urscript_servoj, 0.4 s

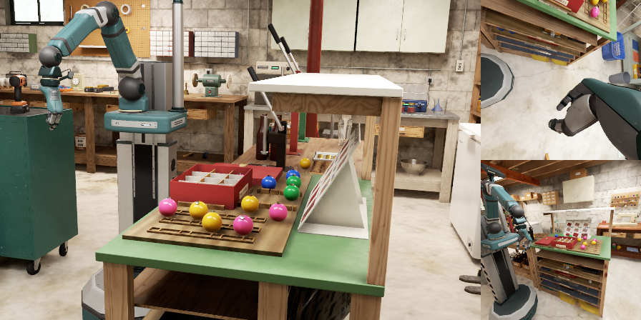R joints 11 22 104 49 -63, 513 -112 1063, -30 -49 -82, 55 62 -57, 12, tips 15 28 124, 15 66 125, 7 44 74. Torso joints 689. Base. Camera 2080 919 1308, -96 -20 -20, -21 98 3
servoj([0.1926, 0.3763, 1.8075, 0.8626, -1.0971])
rq_move(224)
set_thumb([0.015, 0.028, 0.124])
set_index([0.015, 0.066, 0.125])
set_middle([0.007, 0.044, 0.074])
set_torso([0.689])
set_base([0.000, 0.000, 0.0000])

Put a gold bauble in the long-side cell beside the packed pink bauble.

servoj([0.1926, 0.3729, 1.8113, 0.8613, -1.0973])
rq_move(223)
set_middle([0.007, 0.043, 0.073])
set_base([-0.059, 0.000, 0.0009])
